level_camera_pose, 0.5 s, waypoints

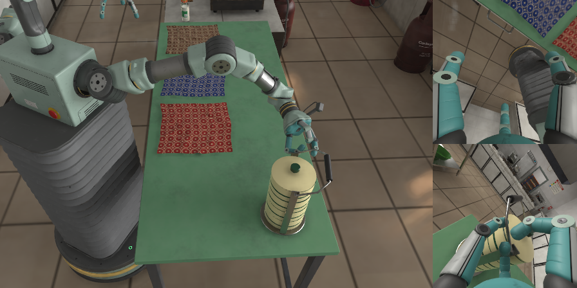R 301 786 683, 32 16 -93, -88 -30 -36, 10, tips 0 -1 146, 17 9 108, -17 10 108. L -404 706 1409, 0 100 0, 90 0 -44, 142, tips 0 82 147, 71 -41 147, -71 -41 147. Base. Camera 1847, 1 74 67, 100 -1 0
R575697421532516407412470464010t500500500i500500500m500500500 L399677602500600500590500456142t500500500i500500500m500500500 B500500500

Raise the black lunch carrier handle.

R575695421532516407411470465010t500502500i499500500
